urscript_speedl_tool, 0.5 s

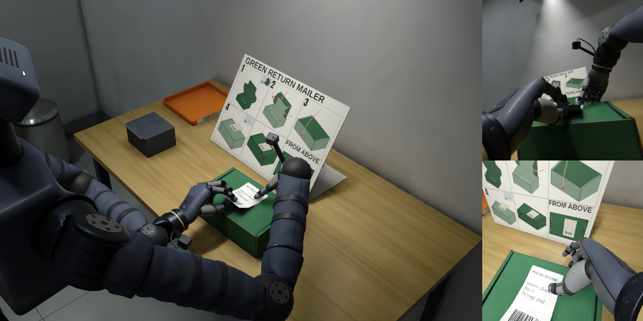R 81 883 1000, -56 79 26, 68 26 68, 46, tips 18 5 125, 15 88 126, 7 43 75, -10 40 66, -22 39 60. L -22 857 937, 80 45 41, -15 80 -58, 0, tips 14 -42 123, 23 -53 124, 6 -59 124, -10 -43 56, -22 -42 50. Base. Camera 963, 0 61 79, 100 -1 0

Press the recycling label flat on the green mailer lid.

speedl(in_tool([0.000, 0.000, 0.000, 0.00, 0.00, 0.00]), a=5) # right
rq_move(174) # right
set_thumb([-0.004, 0.004, -0.001]) # right
set_index([0.000, 0.000, 0.000]) # right
set_middle([0.000, 0.000, 0.000]) # right
set_ring([0.000, 0.000, 0.000]) # right
set_little([0.000, 0.000, 0.000]) # right
speedl(in_tool([0.000, 0.000, 0.000, 0.00, 0.00, 0.00]), a=5) # left
rq_move(201) # left
set_thumb([0.002, 0.029, 0.002]) # left
set_index([0.000, -0.016, 0.002]) # left
set_middle([0.000, -0.006, 0.002]) # left
set_ring([0.001, 0.004, 0.015]) # left
set_little([0.000, 0.003, 0.012]) # left
set_base([0.000, 0.000, 0.000])
